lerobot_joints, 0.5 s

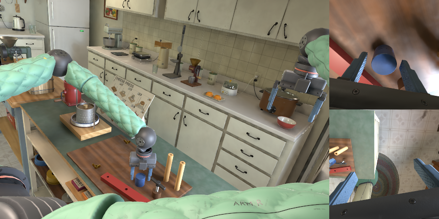R joints 140 63 -123 88 110 -103 21, 740 -573 514, 0 0 -100, 0 -100 0, 110. L joints 99 14 -115 106 93 -65 123, 656 -117 52, 0 0 -100, 56 -83 0, 64. Torso joints 705. Base. Camera -30 -499 749, 83 38 -41, 48 -87 15
{"right_j1.pos": 139.8, "right_j2.pos": 62.6, "right_j3.pos": -122.6, "right_j4.pos": 87.7, "right_j5.pos": 110.1, "right_j6.pos": -103.5, "right_j7.pos": 21.1, "right_grip.pos": 100, "left_j1.pos": 99.4, "left_j2.pos": 14.1, "left_j3.pos": -115.4, "left_j4.pos": 105.5, "left_j5.pos": 92.6, "left_j6.pos": -65.0, "left_j7.pos": 122.8, "left_grip.pos": 58, "t1.pos": 704.6, "forward.pos": 0.0, "left.pos": 0.0, "turn_left.pos": 0.0}

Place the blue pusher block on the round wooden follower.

{"right_j1.pos": 139.9, "right_j2.pos": 62.6, "right_j3.pos": -122.6, "right_j4.pos": 87.7, "right_j5.pos": 110.1, "right_j6.pos": -103.5, "right_j7.pos": 21.1, "right_grip.pos": 100, "left_j1.pos": 98.9, "left_j2.pos": 14.0, "left_j3.pos": -115.7, "left_j4.pos": 105.3, "left_j5.pos": 92.0, "left_j6.pos": -64.7, "left_j7.pos": 122.9, "left_grip.pos": 22, "t1.pos": 704.6, "forward.pos": 0.1, "left.pos": -0.1, "turn_left.pos": 0.0}
